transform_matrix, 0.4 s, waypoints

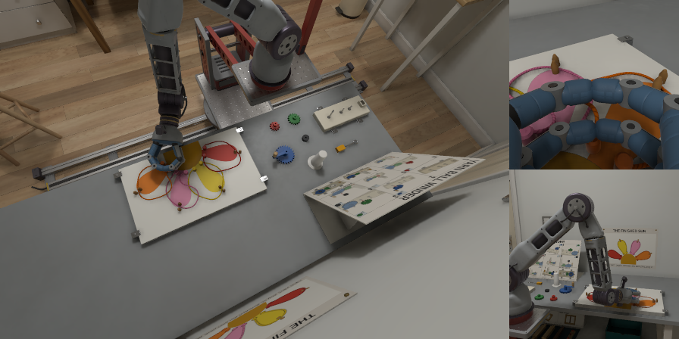R 567 -522 59, 84 -45 -31, -47 -88 0, 0, tips 18 -6 132, 18 4 132, -18 7 132, -18 -6 130. Base. Camera 891 -418 790, -27 22 -94, 42 90 9
matrix: 0.272 -0.471 0.839 0.567 -0.146 -0.882 -0.447 -0.522 0.951 -0.001 -0.309 0.059; gripper: 0.000; thumb: 0.018 -0.006 0.132; index: 0.018 0.004 0.132; middle: -0.018 0.007 0.132; ring: -0.018 -0.006 0.130
base: 0.000 0.000 0.000

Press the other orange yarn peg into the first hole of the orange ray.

matrix: 0.272 -0.470 0.840 0.567 -0.142 -0.883 -0.447 -0.522 0.952 0.002 -0.307 0.062; thumb: 0.018 0.001 0.127; index: 0.018 -0.008 0.125; middle: -0.018 -0.004 0.125; ring: -0.018 0.004 0.125
